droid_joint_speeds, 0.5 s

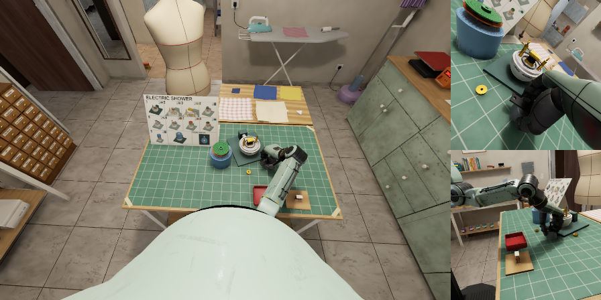R joints 31 21 77 29 -76 -54, 630 -208 904, -1 0 -100, 93 36 -1, 44, tips 19 23 149, 31 86 150, 8 87 150, -13 51 68. Torso joints 780. Camera 103 3 1750, 58 3 -81, 5 -100 0

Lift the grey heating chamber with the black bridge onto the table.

[0.00, 0.00, -0.03, 0.00, 0.02, -0.01, 0.63, -0.002, -0.027, 0.004, 0.001, 0.013, 0.002, -0.001, 0.012, 0.003, 0.000, 0.000, 0.000, 0.000]
